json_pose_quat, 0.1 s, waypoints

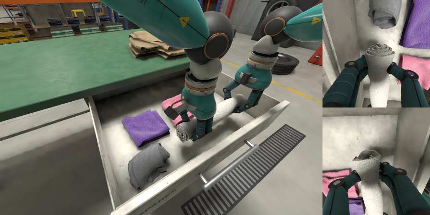R 501 -255 748, -7 4 -100, -86 -52 4, 14, tips 0 -30 145, 12 2 146, -12 1 147. L 402 -89 749, -1 -8 -100, 87 49 -5, 8, tips 0 20 145, 12 -5 147, -12 -4 147. Base. Head 0 43. Camera 191 0 1038, 73 0 -68, 0 -100 0
{"right": {"position": [0.501, -0.255, 0.748], "rotation": [0.002, 0.870, -0.492, -0.040], "gripper": 0.014, "thumb": [0.000, -0.030, 0.145], "index": [0.012, 0.002, 0.146], "middle": [-0.012, 0.001, 0.147]}, "left": {"position": [0.402, -0.089, 0.749], "rotation": [0.015, 0.504, 0.863, -0.035], "gripper": 0.008, "thumb": [0.000, 0.020, 0.145], "index": [0.012, -0.005, 0.147], "middle": [-0.012, -0.004, 0.147]}, "base": [0.000, 0.000, 0.000], "head": [0.000, 0.749]}

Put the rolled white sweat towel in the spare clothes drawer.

{"right": {"position": [0.500, -0.256, 0.736], "rotation": [-0.008, 0.869, -0.494, -0.034], "gripper": 0.001, "thumb": [0.000, -0.008, 0.137], "index": [0.012, -0.014, 0.137], "middle": [-0.012, -0.017, 0.137]}, "left": {"position": [0.401, -0.089, 0.737], "rotation": [0.020, 0.503, 0.864, -0.023], "gripper": 0.000, "thumb": [0.000, -0.003, 0.135], "index": [0.012, 0.015, 0.137], "middle": [-0.012, 0.014, 0.138]}}
